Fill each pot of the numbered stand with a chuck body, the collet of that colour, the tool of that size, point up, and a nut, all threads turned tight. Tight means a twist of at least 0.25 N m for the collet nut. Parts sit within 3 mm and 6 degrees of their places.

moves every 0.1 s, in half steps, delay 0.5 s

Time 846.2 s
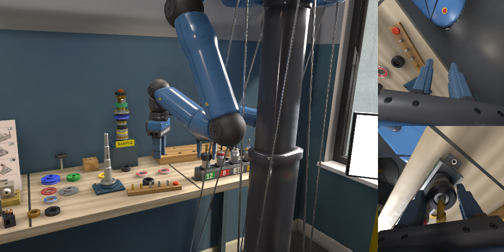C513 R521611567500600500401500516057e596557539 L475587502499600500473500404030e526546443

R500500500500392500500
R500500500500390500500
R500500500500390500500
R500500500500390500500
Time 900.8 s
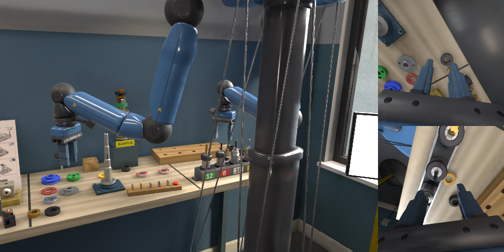C513 R541593585500600500412500547057e595556530 L400590490501600500473501404030e475556481

R514578550502478500500
R510578535502480501500
R505572521502482500500
R502556510502484500500
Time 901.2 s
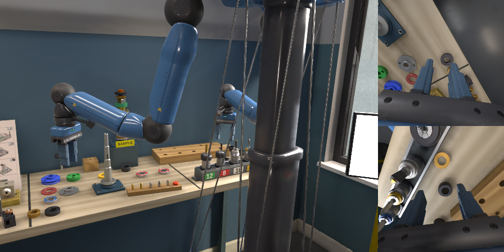C513 R546601604499600499405500531057e585558536 L400590490501600500473500404030e475556481

R501540504502488500500
R500522500
hold
hold
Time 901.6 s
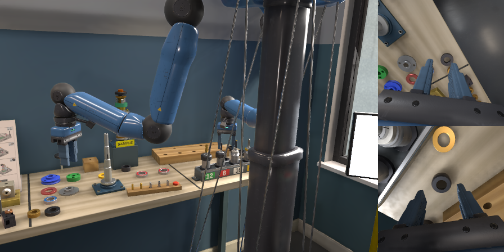C513 R550617615500600499401500515057e582558542 L400590490501600500473500404030e475556481

hold
R500514500
R500528498
R500532498
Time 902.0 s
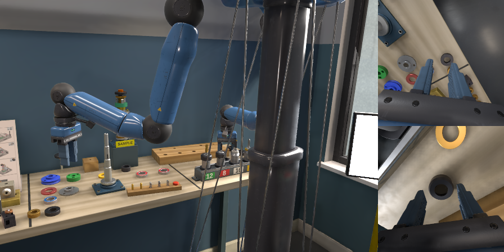C513 R550627617500600500400500506057e581558543 L400590490501600500473500404030e475556481

R500528500500500500460
R500516500500500500460
R500506500500500500460
hold
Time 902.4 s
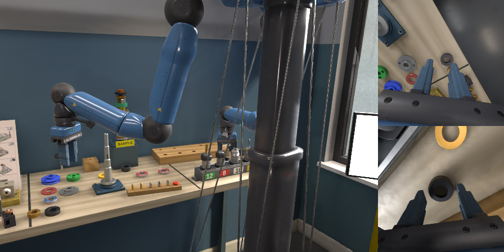C513 R550629616501600500400501506057e581558544 L400590490501600500473500404030e475556481

R500498500500500502460
R500498500500500502490
R500500500500500500490
R500500500500500500490
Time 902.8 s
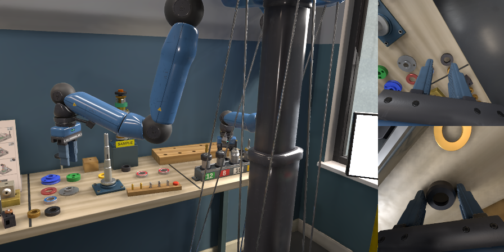C513 R550634616501600500400501506056e581558544 L400590490501600500473500404030e475556481

hold
hold
hold
hold
hold
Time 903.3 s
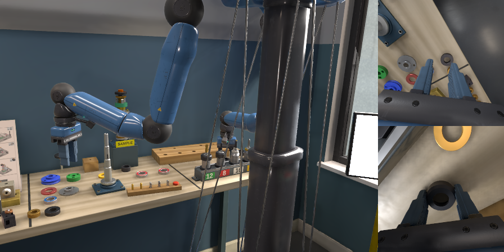C513 R550634616500600500400500506049e581558544 L400590490501600500473500404030e475556481

R500472500
R500446500500498500500
R500440498500488500500
R501446496500476498500
R502444493500470498500
R502442489498466500500
R503440485498464500500
R506442480500464500500
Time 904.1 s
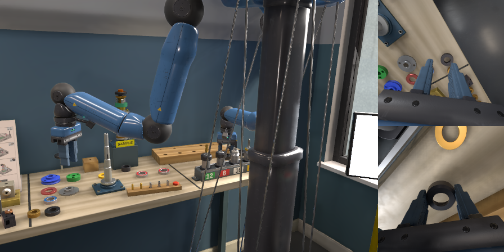C513 R550626616500600500400500504049e581558543 L400590490501600500473500404030e475556481

R507444476500464500500
R507446470500466500500
R508450465500466500500
R509456461500464500500
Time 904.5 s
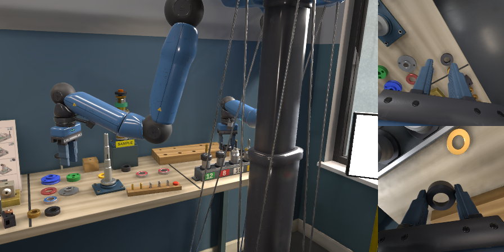C513 R550614614500600500402500480049e582558541 L400590490501600500473500404030e475556481

R510460456498464500500
R511464450498466499500
R512474446500466498500
R513482443500466500500
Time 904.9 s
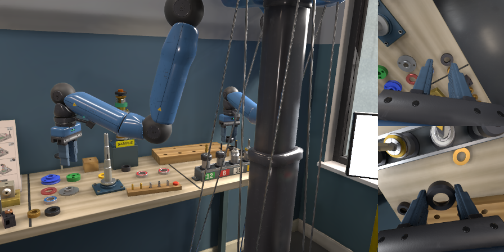C513 R551602608500600501411500455049e584558537 L400590490501600500473500404030e475556481

R512490448500468500500
R510498456500472500500
R507504470498482500500
R504506483498490500500
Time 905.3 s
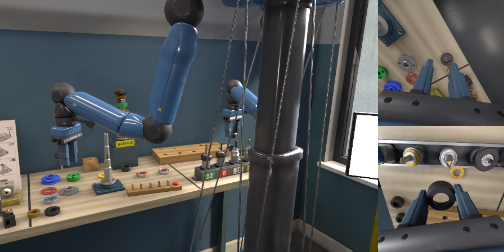C513 R554593598500600500426500432049e587557531 L400590490501600500473500404030e475556481

hold
hold
hold
hold
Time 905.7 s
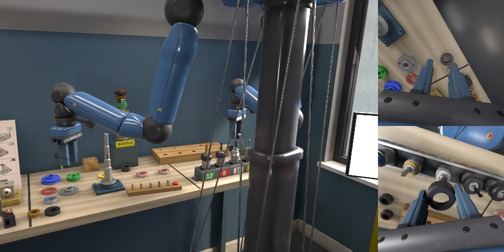C513 R556592588500600500444500417049e594554521 L400590490501600500473500404030e475556481

R500508500
R500520500
R500536500
R500550500
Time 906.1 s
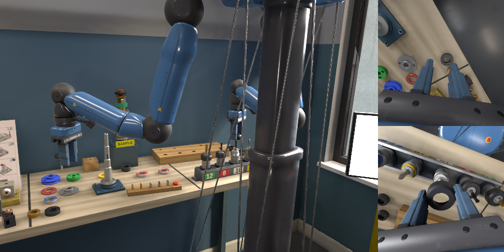C513 R557593586500600500446500416049e595553519 L400590490501600500473500404030e475556481

R500558500
R500556500
R500544500
R500528500
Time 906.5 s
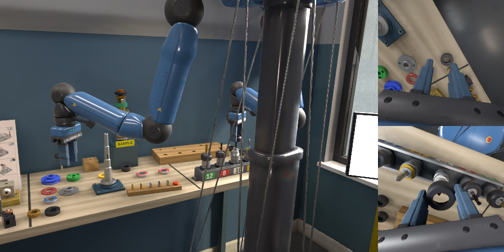C513 R557596586500600500446500416049e595553519 L400590490501600500473500404030e475556481

R500512500
hold
hold
hold
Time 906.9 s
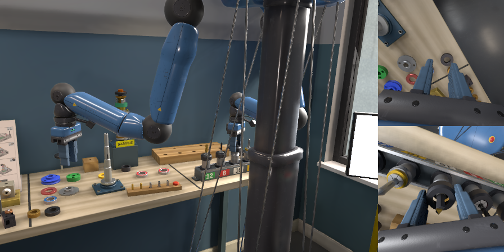C513 R557608586500600499446500416049e596553518 L400590490501600500473500404030e475556481

R500502500500542500500
R500504500500584500500
R500504500500600500500
R500504500500602500500
R500504500500602502500
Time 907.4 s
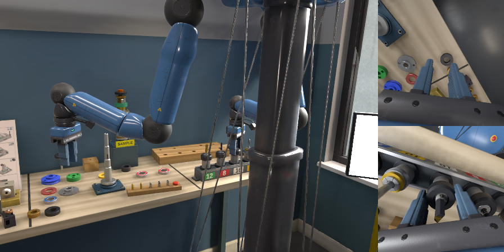C513 R557611586500600500446500416049e596553517 L400590489501600500473501404030e475556481

R500504500500602500500
R500504500500602500500
R502504500500602500500
R502502500500602500500
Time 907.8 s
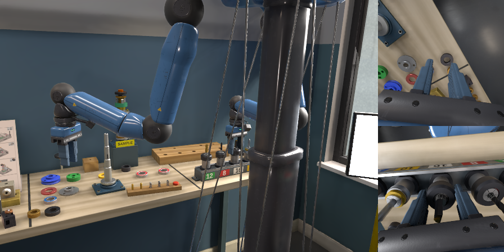C513 R556611586501600500412501452049e596553517 L400590490501600500473501404030e475556481

R502502500500602500500
R502502500500600500500
R502502500500602500500
R502502500500602500500
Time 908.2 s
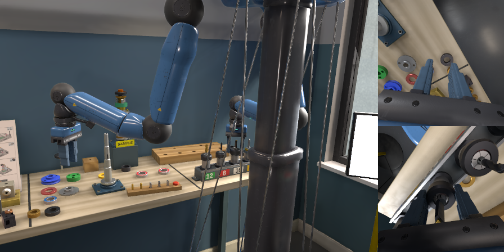C513 R556611586500600500404500526049e596553517 L400590490501600500473501404030e475556481

R502502500500602500500
R502502500500602500500
R502504500500600500510
R502504500500592500508
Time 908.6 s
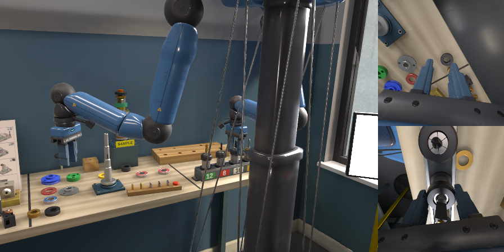C513 R556611586500600500449500586049e596553517 L400590490501600500473500404030e475556481

R502504500500576500500
R502502500502544500500
hold
R500498500500502500500
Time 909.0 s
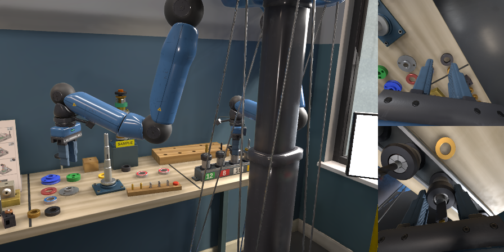C513 R556611586500600500522500597049e596553517 L400590490501600500473500404030e475556481

hold
hold
hold
R500500500500454500500
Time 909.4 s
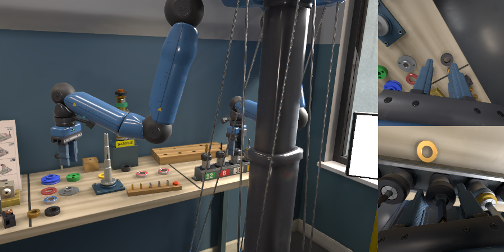C513 R557611586500600500569500572058e596553517 L400590490501600500473500404030e475556481

R500500500500408500500
R500500500500392500500
R500500500500390500500
R500500500500390500500
R500498500500392500500
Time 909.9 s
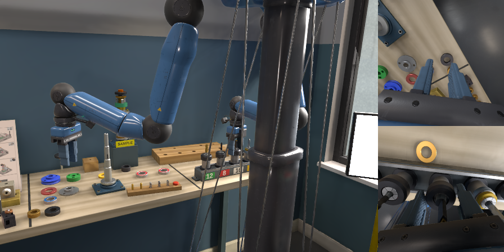C513 R557611586500600500570500571057e596552517 L400590490501600500473500404030e475556481

R500498500500390500500
R500500500500390500500
R500500500500392500500
R500500500500392500500
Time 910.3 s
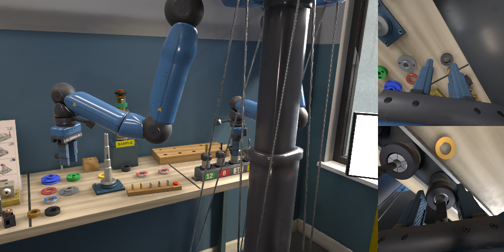C513 R557611586500600500501500600057e596552517 L400590490501600500473500404030e475556481

R500500500500390500500
R502500500500390498500
R502500500500392498500
R500500500500392500500
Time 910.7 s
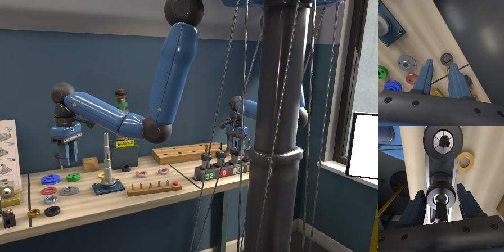C513 R556611586500600500427500568057e596552517 L400590490501600500473500404030e475556481

R500500500500390500500
R500500500500390500500
R500498500500390500500
R500498500500390500500
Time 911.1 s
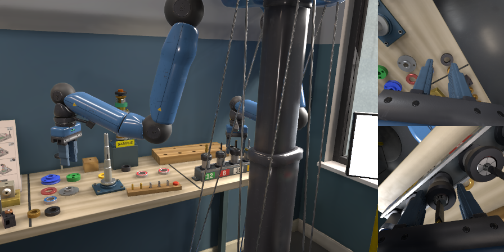C513 R557611586500600500400500492057e596553517 L400590490501600500473500404030e475556481

R500500500500392500500
R500500500500392500500
R500500500500390500500
R500500500500390500500
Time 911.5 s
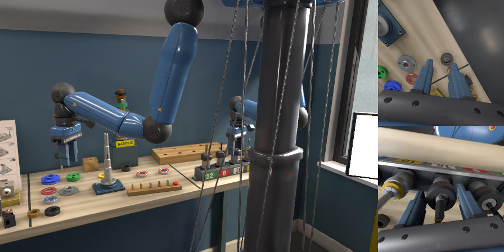C513 R557611586500600500439500421057e596552517 L400590490501600500473500404030e475556481

R500500500500390500500
R500500500500392500500
R500500500500392500500
R500498500500394500460
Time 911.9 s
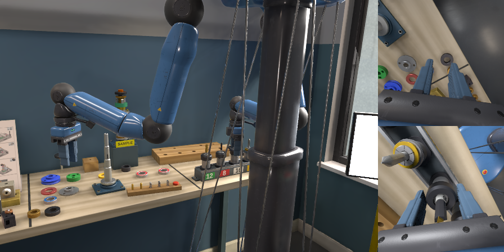C513 R557611586500600500517500401057e596552517 L400590490501600500473500404030e475556481

R500498500500404500460
R500500500500422500460
R500500500500456500460
R502500500500486500490
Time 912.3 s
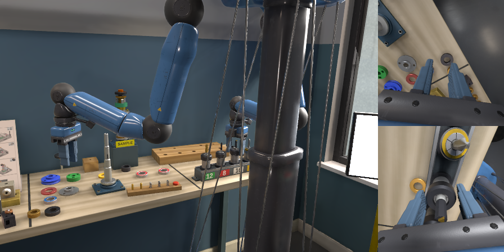C513 R556611586500600500585500447057e596553517 L400590490501600500473500404030e475556481

R502500500500498500490
R502500500500500500490
hold
hold
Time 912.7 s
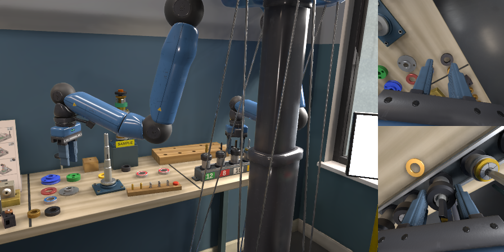C513 R556611586500600500599500515049e596553517 L400590490501600500473500404030e475556481

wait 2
R500500500500546500500
R500500500500594500500
R502500500500608500500
R502500500500608500500
R500500500500610500500
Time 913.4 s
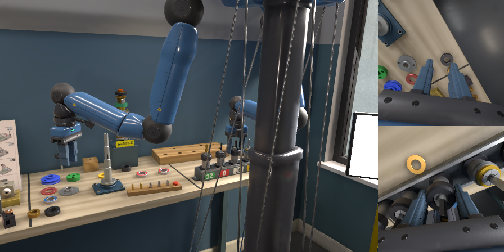C513 R556611586500600500598500521049e596553517 L400590490501600500473500404030e475556481

R500500500500610500500
R500500500500610500500
R500500500500610500500
R500500500500610500500
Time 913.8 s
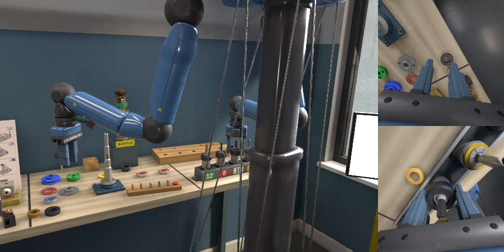C513 R556611586500600500594500467049e596553517 L400590490501600500473500404030e475556481

R500500500500610498500
R500500500500610500500
R500500500500608500500
R500500500500608500500
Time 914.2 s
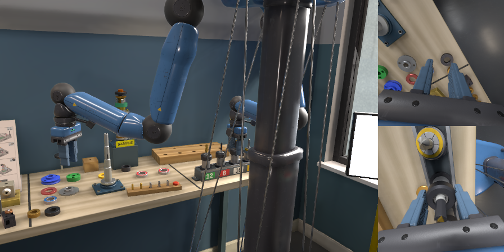C513 R556611586500600500539500408049e596553517 L400590490501600500473500404030e475556481

R500500500500610500500
R500500500500610500500
R500500500500610500500
R500500500500610500500
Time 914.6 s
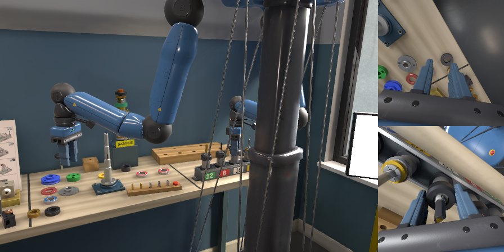C513 R556611586500600500458500409049e596552517 L400590490501600500473500404030e475556481

R500500500500610500500
R500500500500610500500
R502500500500610500500
R502500500500608500500
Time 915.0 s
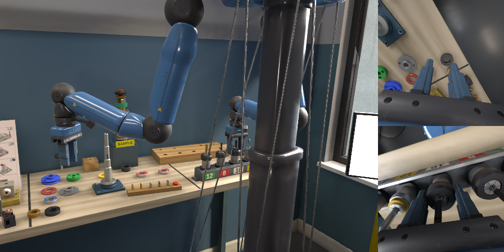C513 R556611586500600500405500470049e596553517 L400590490501600500473500404030e475556481

R502500500500610500500
R502500500500610500500
R502500500500610500500
R502500500500610500500
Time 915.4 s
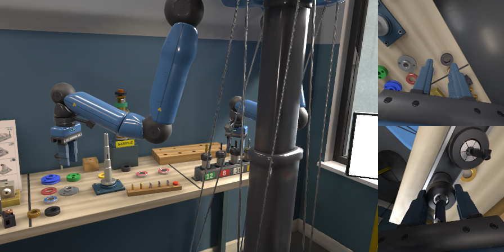C513 R556611586500600500414500551049e596553517 L400590490501600500473500404030e475556481

R502500500500606500510
R502500500500594500508
R502500500500578500500
R502500500500544500500
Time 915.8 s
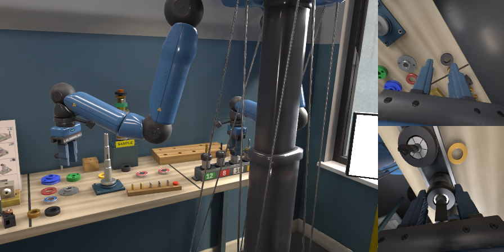C513 R556611586500600500479500598049e596552517 L400590490501600500473500404030e475556481

R500500500500514500500
hold
hold
hold
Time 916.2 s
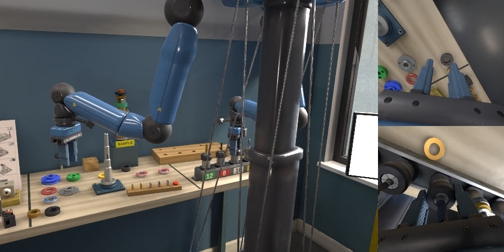C513 R556611586500600500555500584049e596553517 L400590490501600500473500404030e475556481

hold
R500500500500454500500
R500500500500408500500
R500500500500392500500
R500500500500390500500
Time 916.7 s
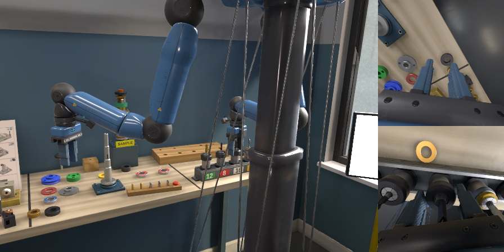C513 R557612586500600500570500571057e596553517 L400590490501600500473500404030e475556481

R500498500500390500500
R500498500500392500500
R500500500500392500500
R502500500500390500500
